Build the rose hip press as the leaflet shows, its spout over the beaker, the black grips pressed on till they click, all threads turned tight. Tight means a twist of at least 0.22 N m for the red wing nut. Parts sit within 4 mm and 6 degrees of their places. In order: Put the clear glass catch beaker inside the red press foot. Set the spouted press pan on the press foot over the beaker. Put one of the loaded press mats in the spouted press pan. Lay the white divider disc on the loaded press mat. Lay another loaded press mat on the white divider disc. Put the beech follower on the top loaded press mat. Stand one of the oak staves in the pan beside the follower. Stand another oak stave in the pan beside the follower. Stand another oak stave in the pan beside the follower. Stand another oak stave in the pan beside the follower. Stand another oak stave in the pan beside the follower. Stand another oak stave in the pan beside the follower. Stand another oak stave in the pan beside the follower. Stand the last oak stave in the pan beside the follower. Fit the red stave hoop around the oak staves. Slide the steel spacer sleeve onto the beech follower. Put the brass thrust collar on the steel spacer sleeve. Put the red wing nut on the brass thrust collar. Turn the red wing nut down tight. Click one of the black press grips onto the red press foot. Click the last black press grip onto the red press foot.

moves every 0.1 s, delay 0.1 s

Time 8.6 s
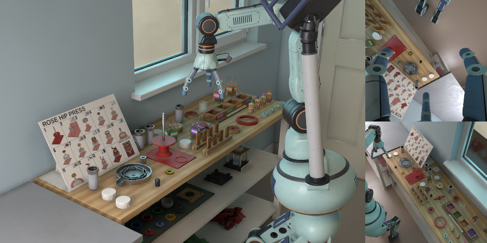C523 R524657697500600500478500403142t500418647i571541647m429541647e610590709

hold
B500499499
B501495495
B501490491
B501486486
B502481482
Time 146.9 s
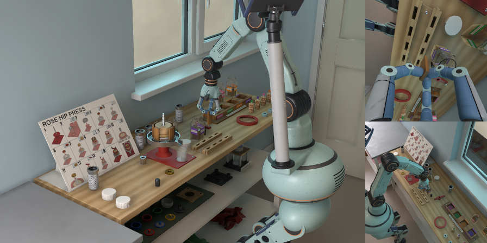C523 R532722803497600505432495573006t500486632i507506632m493506631e582600760

R458477460500514500500
R459478460500515501500
R459478460501515501500
R459477460501514501500
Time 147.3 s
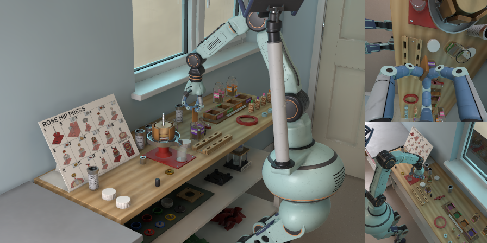C523 R514712785498600506449494586006t500486632i507506632m493506631e580598753

R458478459500515501500t500506496i499494497m501495498
R459478460500515501500
R458485459500515501500
R458496459500515502500
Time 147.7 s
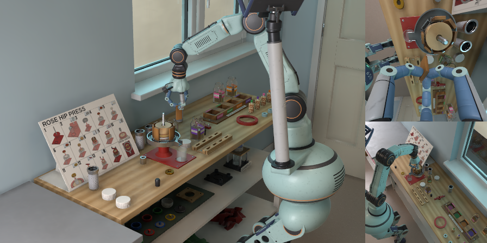C523 R496702767499600508470492595006t500485632i507505631m493505631e574600748

R466515467500513501500
R478537480500509501500
R490545491500505501500i500494498m500494498
R497538497500502501500
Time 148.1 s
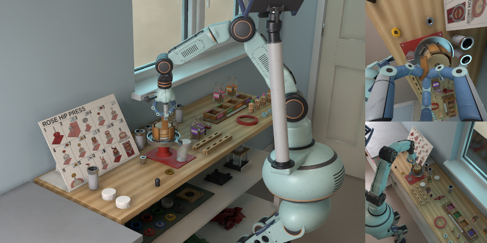C523 R483712754500600509486491599006t500485632i507505631m493505631e561607744

R500525500
R501511501t500506497i495497496m504497496
hold
hold
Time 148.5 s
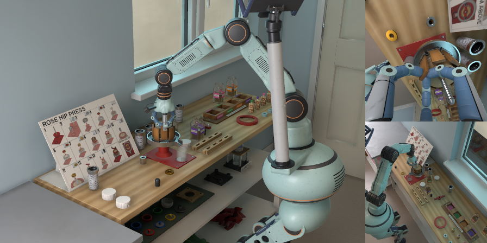C523 R483721754499600509487491599006t500485632i507505631m493505631e556611745

hold
R499501500
R499502501
R500502501
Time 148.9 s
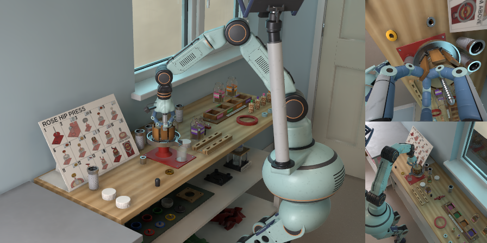C523 R483721754499600509487491599006t500486632i507506631m492506631e557611745

R500503501
R500504500
R500505500
hold
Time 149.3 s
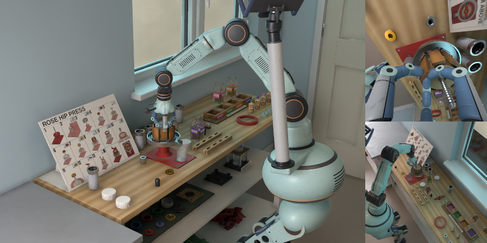C523 R483722754499600509487491599006t500486632i507506631m492506631e556611745

Ri496495496m504496496
hold
hold
hold
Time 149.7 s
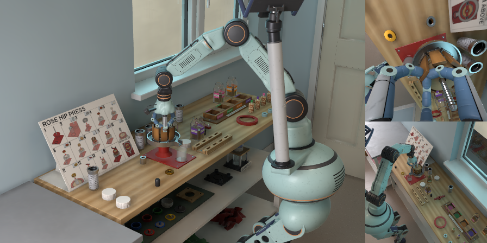C523 R483723754499600509487491599005t500486632i507506631m493506631e556612745

Rt500503498i498497498m502498498
Rt500500501i499500500m500500501
Rt500498500i502501500m498501500
Rt500496500i504502500m496502500
Rt500491500i511506500m490505500
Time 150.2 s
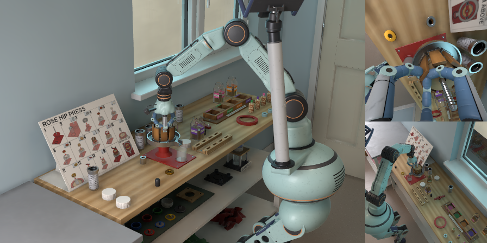C523 R483723754499600509487491599008t500484633i507507631m492507631e556612745

Rt500491500i511505501m489505501
Rt500496500i509503501m492503501
Rt500501500m496501501
Rt500502500i503500501
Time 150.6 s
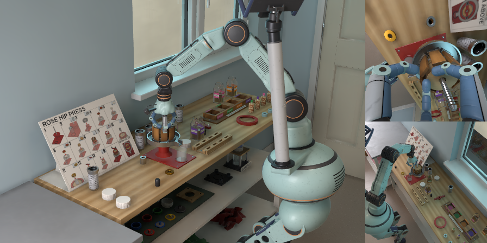C523 R483723754499600509487491599028t500476633i518511632m482511632e556612745

hold
R500496500i502500501
R500488500
R500482500i500500501
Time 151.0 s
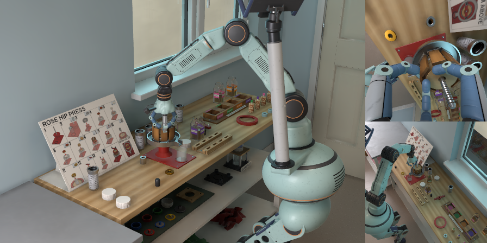C523 R483722754499600509487491599028t500478633i520511632m481511632e556611745

R500480500i499500500
R500484500i499500500
hold
hold
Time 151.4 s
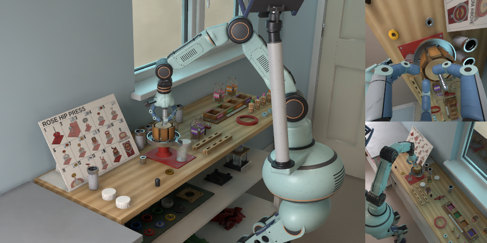C523 R483714754499600509487491599028t500478633i519511633m481511632e559609745

hold
hold
hold
R501485500t500492500i507504500m492504501
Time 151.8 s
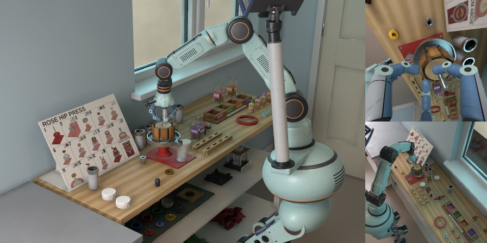C523 R483714754499600509487491599028t500478633i519511633m481511632e559609745

R503469502500502500500t500488505i517510512m482510513
R511459510500504500500t500476513i527516514m473516515
R519458521500505500500t500466513i528517511m470518511
R530476532499505500500t500462508i529517504m471517504
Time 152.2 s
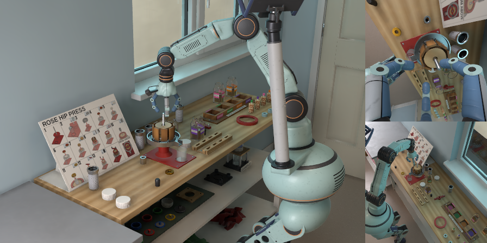C523 R485703756499600509490491599060t500465639i534520643m466520643e565605745

R539497540499506500500t500474502m481511500
R541513542499507500500
R540520541499507500500
R540522541500507500500
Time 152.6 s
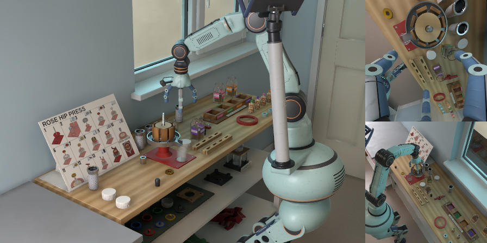C523 R502701775499600507501493600128t500428647i562536647m438536647e577599748

R540522541500506500500
R540523541499506500500
R540523542499507500500
R540523541500507500500
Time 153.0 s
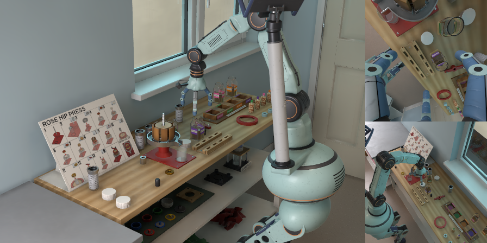C523 R518709791499600506510494599129t500428647i563537647m438536647e582598753

R540523541500507499500
R540522542500506499500
R539522541500506500500
R541523542499507500500
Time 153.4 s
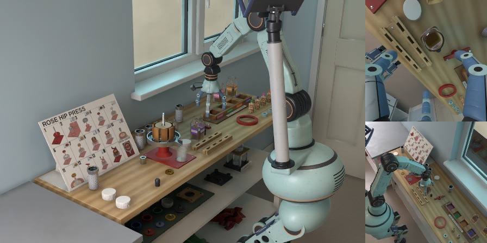C523 R535719809499600504520496598129t500428647i563537647m437536647e583600760

R540523542499507500500
R539522541500506500500
R540522541500506499500
R540522542500507499500
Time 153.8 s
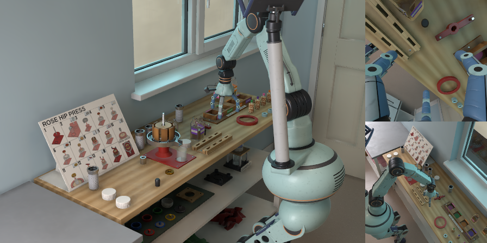C523 R555730830499600503531498595129t500428647i563537647m437536647e584605773

R540523542500507500500
R540523542499507500500
R540522541499507499500
R539522540500506499500
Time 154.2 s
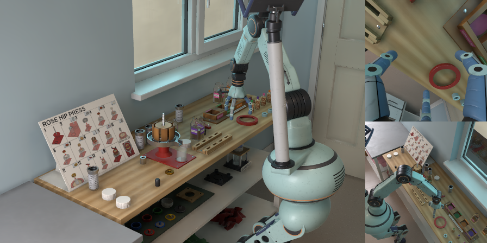C523 R573740849499600500541500591129t500428647i563537647m437536647e587613788

R535520537500506500500
R529516530500505500500
R520512521500503500500
R510506511
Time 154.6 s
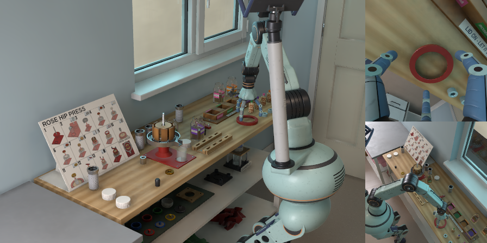C523 R588749863499600499548501588129t500428647i563537647m437536647e594624801

hold
hold
hold
R498508501
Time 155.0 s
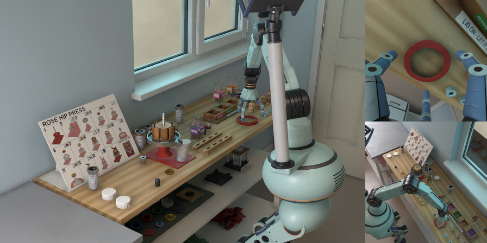C523 R589749865499600500549501587129t500428647i563537647m437536647e595626803

R497516502
R497517501
R499515500
R500508500
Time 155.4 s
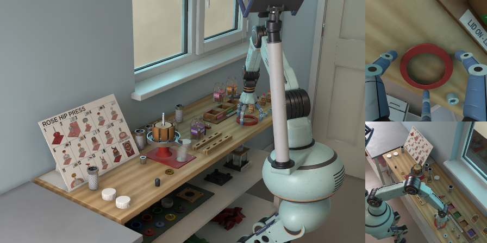C523 R588755866500600499549501587129t500428647i563537647m437536647e594629806

hold
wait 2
Rt500506500i496498500m504497500
hold
Rm504497500
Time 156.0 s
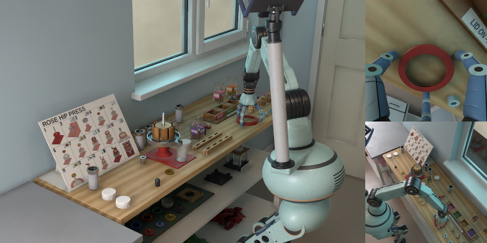C523 R588757866500600500549500587126t500430647i562536647m438536646e594630806

Ri496497500m505497500
Ri496497500m505497500
Rt500501500i496497500m505497500
Rt500496500i495497500m506497501
Rt500496500m506497501
Ri495497501
Ri495497501
R500501500500500500500t500505500i495497501m505497501
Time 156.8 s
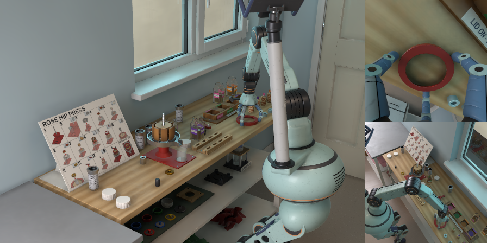C523 R588756866500600500549500587116t500430647i556532646m445532646e594630806

Rt500513501i487492501m513492501
Rt500519501i479488500m521488500
Rt500517500i477487499m523487499
R499500499
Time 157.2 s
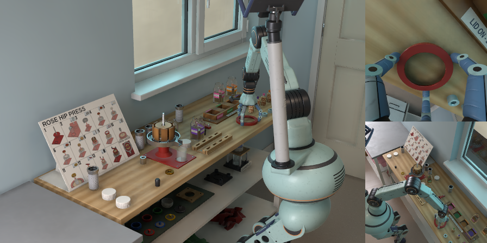C523 R588756866500600500549500587108t500436647i553531647m448530647e594630806

R497490497
R493478494500499500500
R481471483500497500500
R469470471500495500500
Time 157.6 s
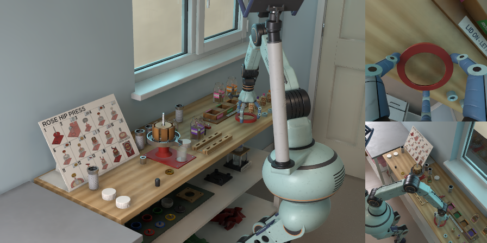C523 R586750863500600500548500588107t500436647i553531647m448530647e593627804

R461473464500493500500
R458476461499493500500
R457477461499494500500
R457477461499493500500
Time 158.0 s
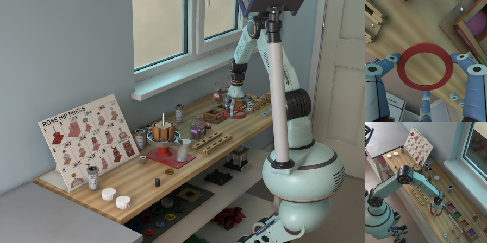C523 R571740849500600500540500592107t500436647i553531647m448530647e587615790

R457477459499493500500
R457478460499493500500
R456477460500493501500
R457477460500494501500
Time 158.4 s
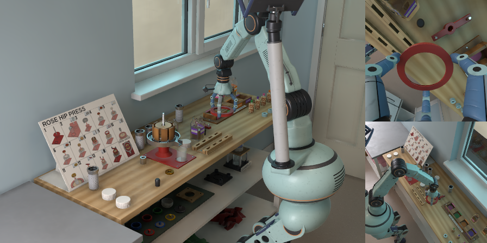C523 R550729829500600500528499596107t500436647i553531647m448530647e582607776

R457477459499494500500
R457478461499493500500
R456477461499493501500
R456477460499493501500
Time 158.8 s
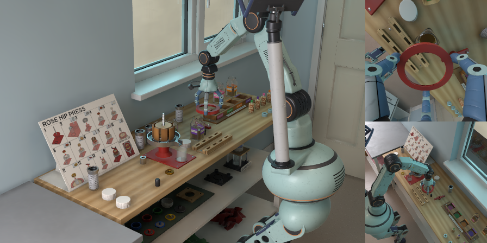C523 R531719811500600501519499598107t500436647i553531647m448530647e580602764

R456477460499493500500
R457478460499493500500
R457478460499493501500t500515501m522489499
R457478461500494501500
